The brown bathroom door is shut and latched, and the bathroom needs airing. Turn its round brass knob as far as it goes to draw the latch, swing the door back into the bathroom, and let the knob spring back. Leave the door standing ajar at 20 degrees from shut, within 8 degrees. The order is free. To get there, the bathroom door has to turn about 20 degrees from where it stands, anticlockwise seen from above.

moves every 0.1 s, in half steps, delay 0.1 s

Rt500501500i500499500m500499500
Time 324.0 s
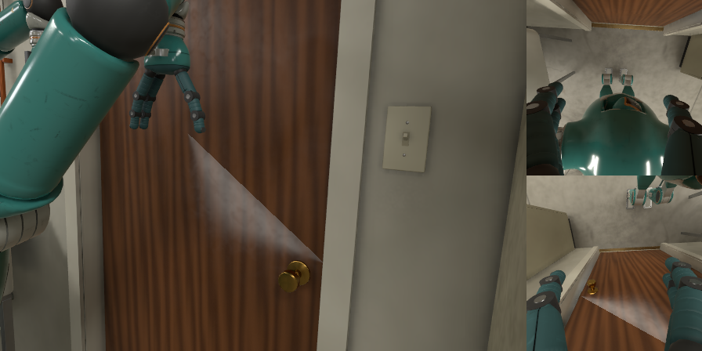C508 R457499409500600500413500549126t500425646i512574647m488574647e463471342 L380498449501600500587499450126t500575645i512426647m488426647e315463479

R508512514505502503500t500509500i500491500m500491500
R522532535510506506500t500512500i500488500m500488500
R536552554517510510500t500511500i500489500m500489500
R544564568523514513500t500508499i500490499m500490499
R547570572524514514500t500506500i500489500m500489500
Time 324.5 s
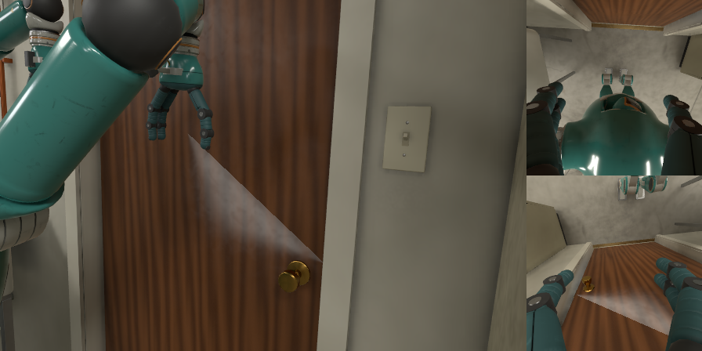C508 R462507418495599509416490553106t500438646i512561647m488561647e467473342 L380498449501600500587499450126t500575645i512426647m488426647e315463479

R548572570527512513500t500506500i500489500m500489500
R546574569527512513500t500506500i500488500m500488500
R547578568529512514500t500507500i500496500m500496500
R546580565530514512500t500508500i500496500m500496500
R545582562532514513500t500508500i500497500m500497500
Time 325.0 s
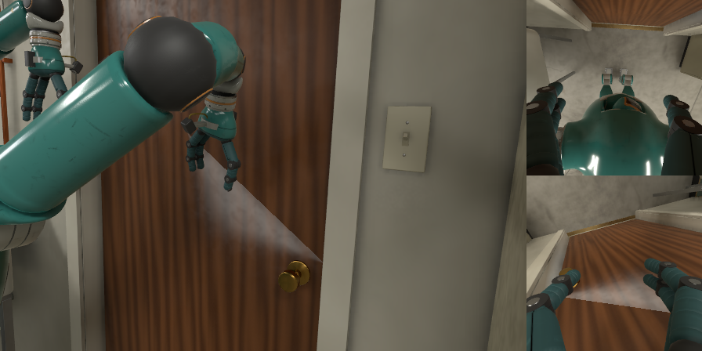C508 R475527437485593534426467558083t500447646i512547647m488547647e475483344 L380498449501600500587499450126t500575645i512426647m488426647e315463479

R546584558534516512500t500499500i500496500m500496500
R544586552534518512500t500509500i500489499m500489499
R542586544534518512500t500503500i500499500m500499500
R540582536533518511500t500508500i500496500m500496500
R533578527534520510500t500499499i500505500m500505500
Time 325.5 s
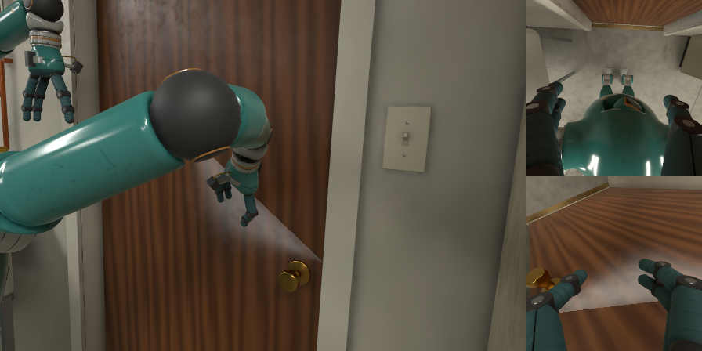C508 R486550451482577562440442555068t500455646i512540647m488540647e482496343 L380498449501600500587499450126t500575645i512426647m488426647e315463479

R529574518534522510500
R524560511527520508500t500498500
R517540503520516505500t500499500
R511528501514512503500
R510526499512512502500
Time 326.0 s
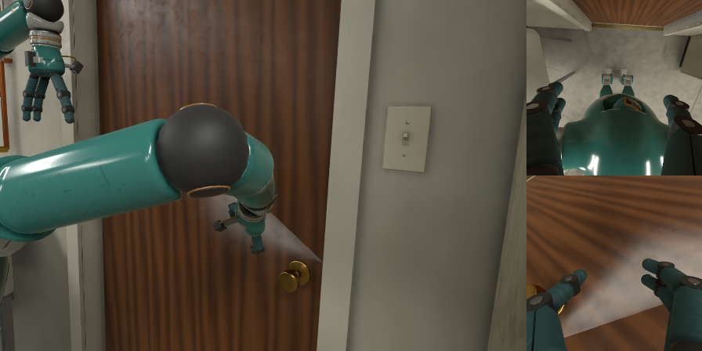C508 R492565455489558581453425547072t500455645i512544646m488544646e485505339 L380498449501600500587499450126t500575645i512426647m488426647e315463479

R513528498512512502500
R511536492519516504500e507542479
R514546487525522505500
R514544483528528504500
R514548476525530505500
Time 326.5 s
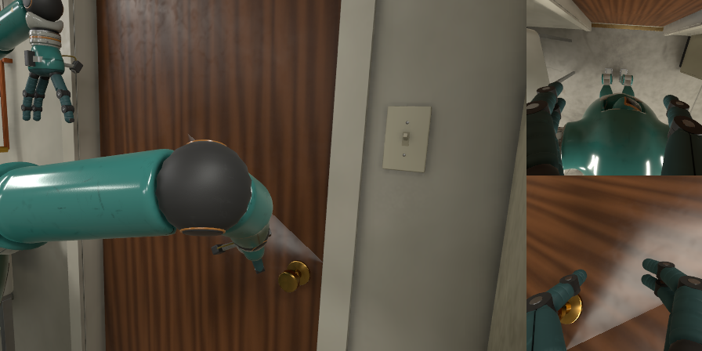C508 R495574454501543590463416541073t500455645i512544646m488544646e486513335 L380497449501600500587499450126t500575645i512426647m488426647e315463479

R510540474526530503500e486600451
R509536471526530503500
R510532469524530502500
R509528468522532501500
R507526467522532501500
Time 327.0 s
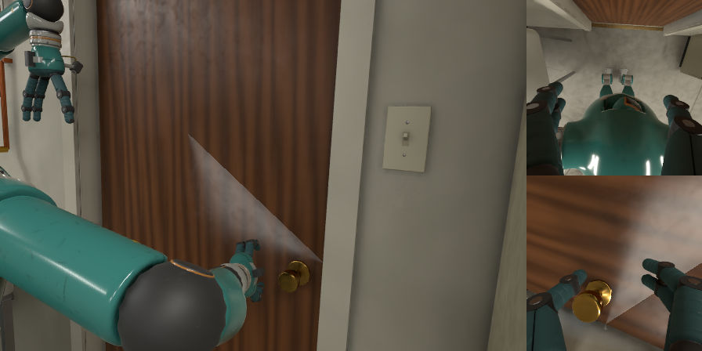C508 R499583446526522594475407529073t500455645i512544646m488544646e482540323 L380498449501600500587499450126t500575645i512426647m488426647e315463479

R508522470522532501500
R509518471521534500500
R510516474521534500500e449584492
R511514476519534499500
R514512478519534499500
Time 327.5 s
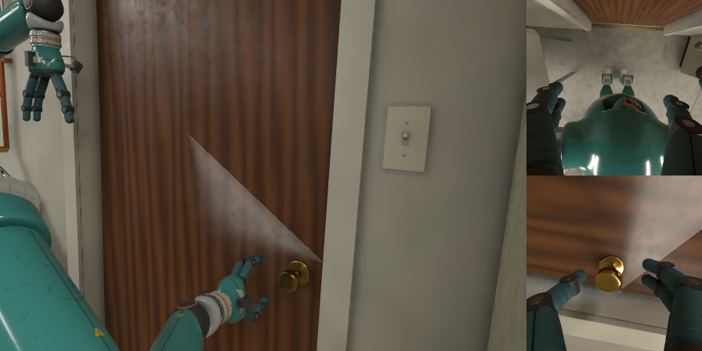C508 R501588438554505584483403516073t500455645i512544646m488544646e469565317 L380497449501600500587499450126t500575645i512426647m488426647e315463479

R514512483516532500500
R511508488513528501500
R510504494509522500500
R509504496506518501500
hold
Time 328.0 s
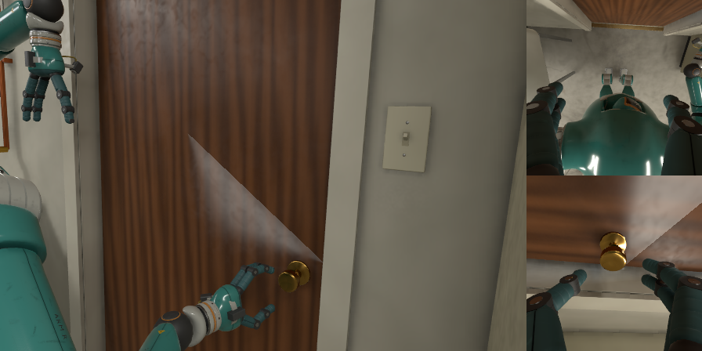C508 R505590435574495567486401508073t500455645i512544646m488544646e457582321 L380498449501600500587499450126t500575645i512426647m488426647e315463479

R503502499
Re506496501
hold
hold
R515498518501502498500t500504500i500496500m500496500
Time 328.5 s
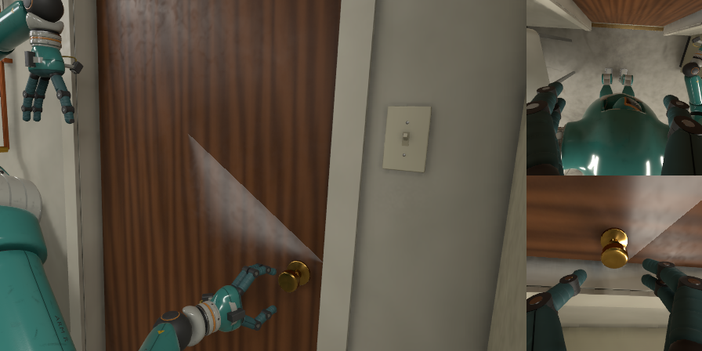C508 R506590434576495565487401508073t500455645i512544646m488544646e457584322 L380498449501600500587499450126t500575645i512426647m488426647e315463479

R532498534t500505500i500495500m500495500
R538500539t500505500i500495500m500495500
R535498536t500505500i500495500m500495500e523498536
R528498527t500505500i500495500m500495500e521496528
R522498519t500505500i500495500m500495500e514498519
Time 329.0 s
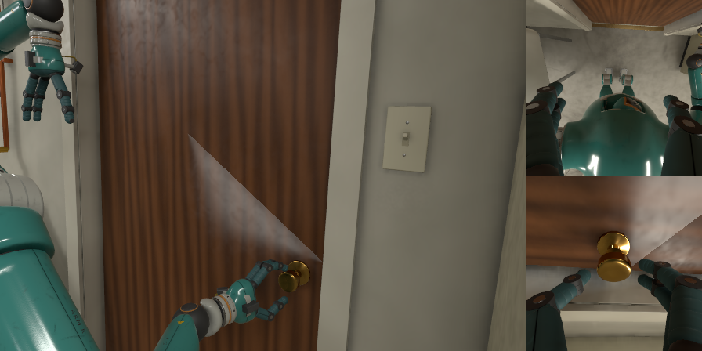C508 R514589443576494565486401507061t500461645i512539646m488539646e461585330 L380497449501600500587499450126t500575645i512426647m488426647e315463479

R512500511t500505500i500495500m500495500e508500511
R508498507t500505500i500495500m500495500
Rt500505500i500495500m500495500
Rt500505500i500495500m500495500
Rt500499500i500495500m500495500
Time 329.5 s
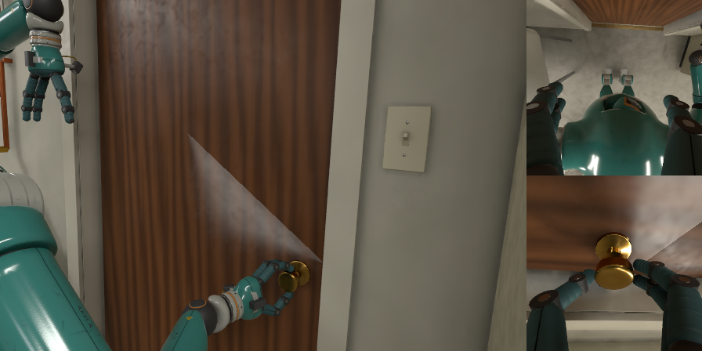C508 R516590445576494565486401508047t500467646i512532646m488532646e463585333 L380498449501600500587499450126t500575645i512426647m488426647e315463479

Rt500499500i500495500m500499500
R500500500501500503500t500506498i500497499m500496499
R500502500503500506500t500518496i500491498m500490498
R500502500507500513500t500527491i500483495m500482495
R500502500513500521500t500527491i500481494m500480494
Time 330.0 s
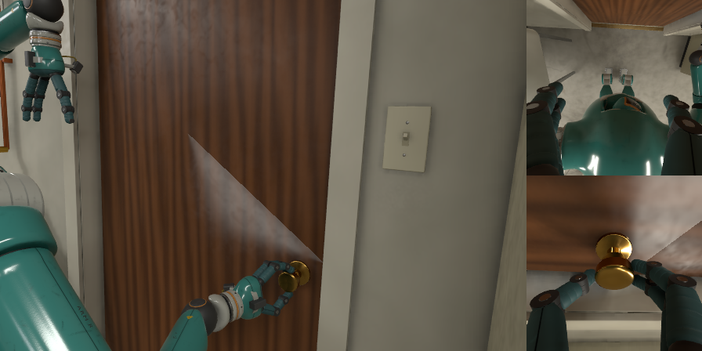C508 R516590445576496565489401506043t500470645i512529646m488530646e463585333 L380498449501600500587499450126t500575645i512426647m488426647e315463479

R500502500518500529500i500479494m500479494
R498502499518500533500e501498498
R498502499518500533500m500478494
R497504501520500534500
R497504501519500536500
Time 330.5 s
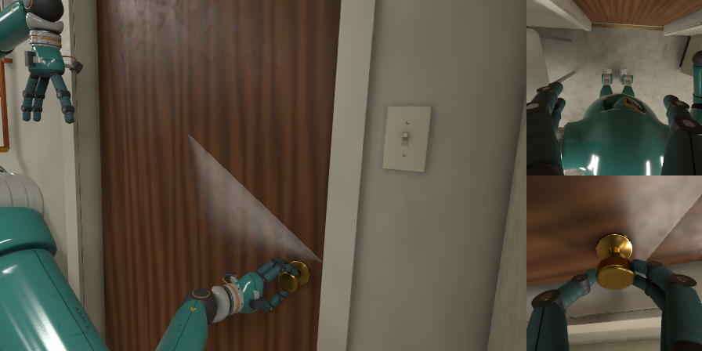C508 R516590445576506565515402490042t500471645i512529646m488530646e462586333 L380498449501600500587499450126t500575645i512426647m488426647e315463479

R497504501519500536500e504496497
R497504501520500534500
R497504501520500534500
R497504501519498536500
R496504503519498536500
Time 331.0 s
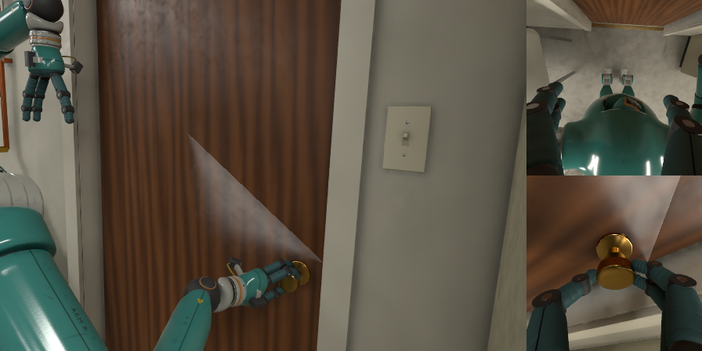C508 R516589445573517567544414474042t500471645i512530646m488530647e462585333 L380498449501600500587499450126t500575645i512426647m488426647e315463479

R495502502519500536500e506492494
R495502502519500536500
R495502502519500536500
R495502502521498537500
R495502502520498534500
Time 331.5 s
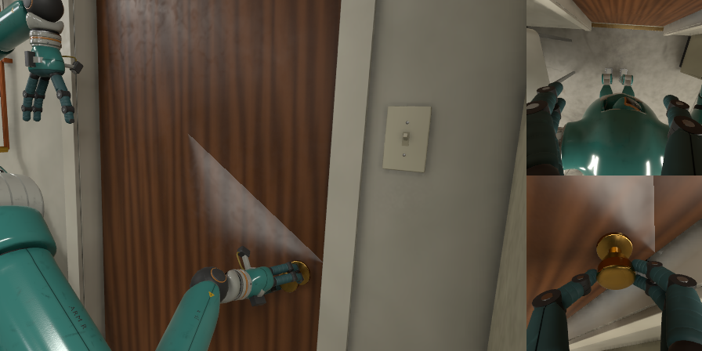C508 R516589445566526570566436461042t500471645i512530646m488531647e464583332 L380498449501600500587499450126t500575645i512426647m488426647e315463479

R497506501512500523500m500475493
hold
hold
R502508505
R507508513500498504500e513490505
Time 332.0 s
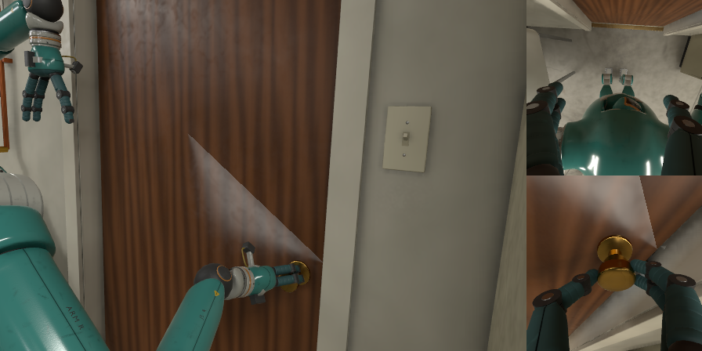C508 R516588445563528572573447457041t500472645i512528646m488532647e464583331 L380498449501600500587499450126t500575645i512426647m488426647e315463479

R516508525500494504500
R526508535501492503500
R533508548498492499500
R536510554493490492500
R541510562489488482500
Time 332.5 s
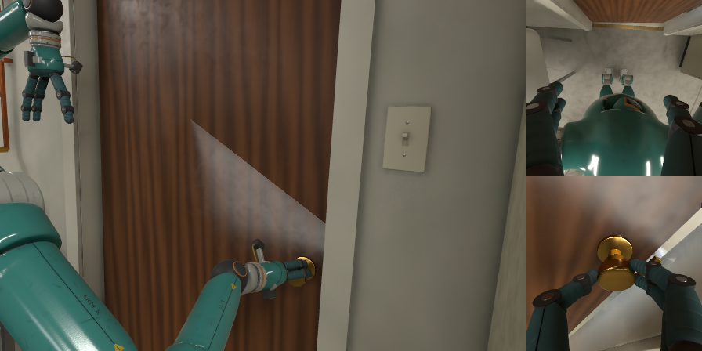C508 R522589454560528575574444462041t500472645i512528646m488532647e469580336 L380498449501600500587499450126t500575645i512426647m488426647e315463479

R544508566487488474500e533484560
R546508569486488472500e530484565
R545508571487488470500e525484569
R545508571487488470500
R545506571487488470500
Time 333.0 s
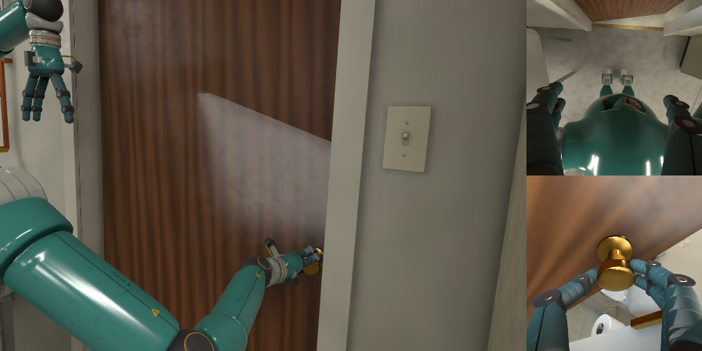C508 R532589473557521579559423478041t500472645i512528646m488532647e477576353 L380497449501600500587499450126t500575645i512426647m488426647e315463479

R543506570488490468500
R542506569491490467500
R540504564491490467500
R539504558491492467500
R535502552491494467500
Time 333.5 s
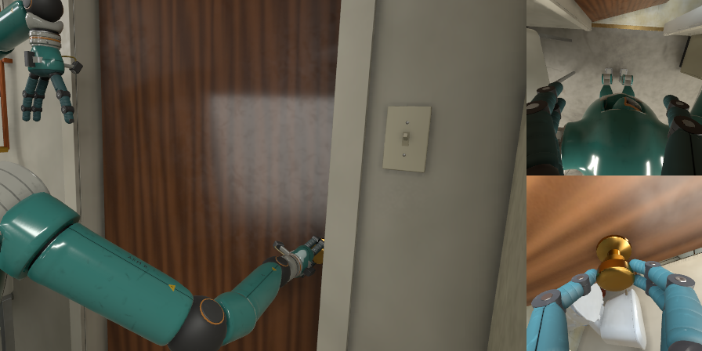C508 R541589492553511584535407491041t500471645i512527646m488531647e478575374 L380498449501600500587499450126t500575645i512426647m488426647e315463479

R530502544491494467500
R527502533493496471500
R523502524495498476500i500483495m500477493
R518502512495500484500
R515500506496500491500
